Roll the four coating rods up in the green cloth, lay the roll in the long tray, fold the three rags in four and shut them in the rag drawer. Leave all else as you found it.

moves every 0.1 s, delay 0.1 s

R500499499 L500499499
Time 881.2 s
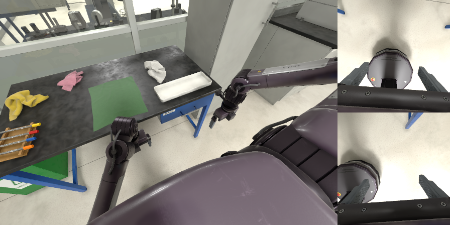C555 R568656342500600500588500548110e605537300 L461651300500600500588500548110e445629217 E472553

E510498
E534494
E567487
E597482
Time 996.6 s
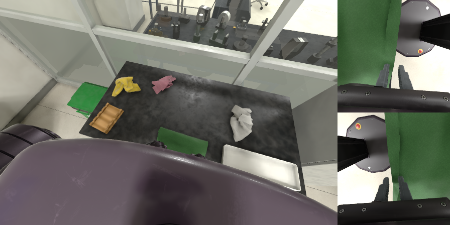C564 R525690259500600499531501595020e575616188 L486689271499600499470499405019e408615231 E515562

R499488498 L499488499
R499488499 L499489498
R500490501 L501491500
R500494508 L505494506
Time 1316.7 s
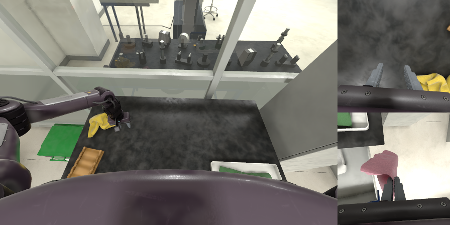C559 R663668213526597499597474497003e610539187 L429685333500600500402500482045e390575284 E500558

R514516455500500495500e495514491
R513520453500500494500e493518489
R510523458500500493500e494526489
R507526468500500494500e484536481 Le501499501
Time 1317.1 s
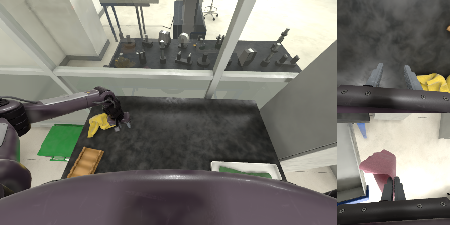C559 R670676194534594499594466497003e608545183 L429685333500600500402500482045e390575284 E500558

R503530480500500495500e475549477
R498531488500501496500e475548483
R497524495e482535492
R498515499499500499500e491522498 L499500500
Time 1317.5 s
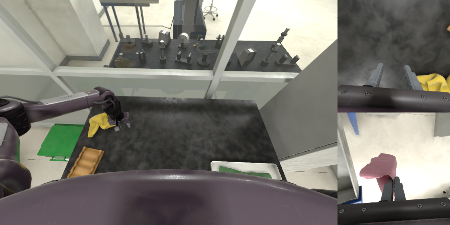C559 R671689186540592499592460497003e599563176 L429685333500600500402500482045e390575285 E500558

R499506500e497510500
hold
hold
hold
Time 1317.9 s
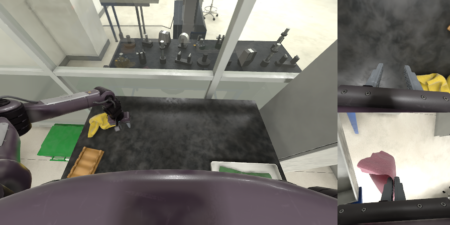C559 R671692186540592498592460497003e597569175 L429685333500600500402500482045e390575285 E500558

hold
hold
hold
hold
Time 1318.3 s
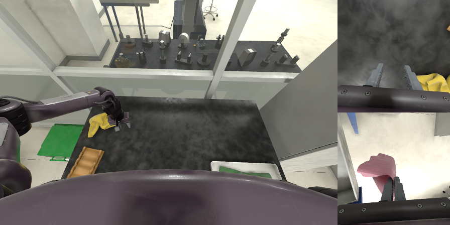C559 R671692186540592498591460497003e597569175 L429685333500600500402500482045e390575285 E500558

hold
hold
hold
hold
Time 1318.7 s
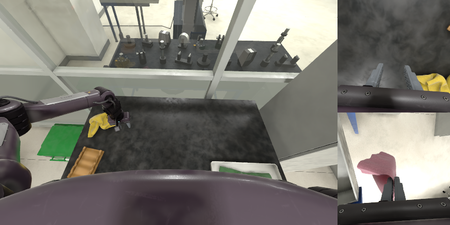C559 R671692186540592498591460497003e597569175 L429685333500600500402500482045e390575285 E500558

hold
hold
hold
hold
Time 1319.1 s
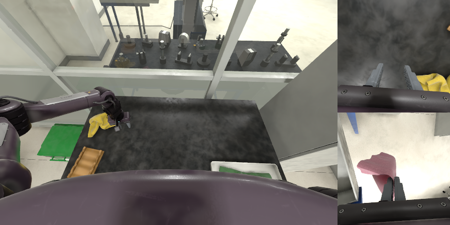C559 R671692186540592498591460497003e597569175 L429685333500600500402500482045e390575285 E500558

hold
hold
hold
hold
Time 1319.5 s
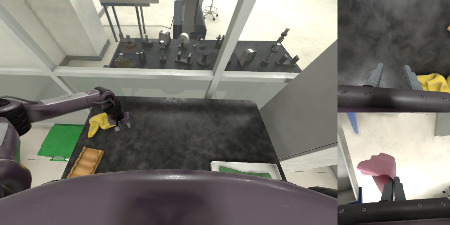C559 R671692186540592498591460497003e597569175 L429685333500600500402500482045e390575285 E500558

hold
hold
hold
hold
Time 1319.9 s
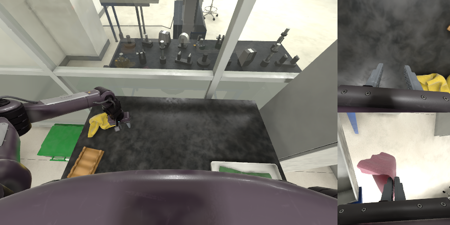C559 R671692186540592498591460497003e597569175 L429685333500600500402500482045e390575285 E500558

hold
hold
hold
R500499499
R502497498
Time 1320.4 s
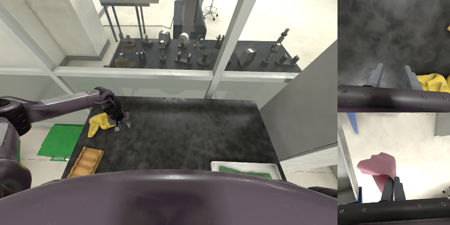C559 R671692186540592498591460497003e597569175 L429685333500600500402500482045e390575285 E500558

R504492498
R506488497e505489501
R509485496e508485503
R511481496500499501500e509483504
